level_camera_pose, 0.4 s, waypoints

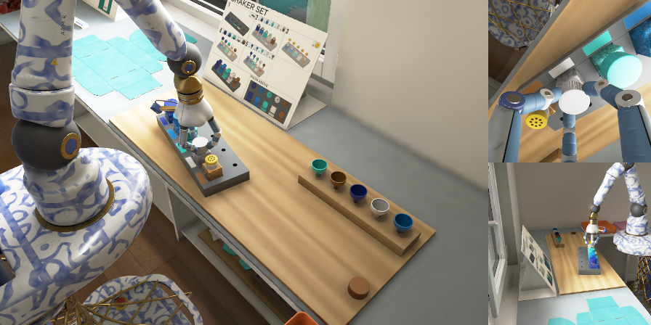R -131 694 797, 2 100 5, 58 -5 81, 32, tips 0 -19 144, 25 12 146, -22 12 146. Base. Camera 798, -2 69 72, 100 2 0
R467674449502600505558495581032t500500500i500500500m500500500 B500500500

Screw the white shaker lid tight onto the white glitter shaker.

R466674450506600502599494510017t500521488i462482475m536482475
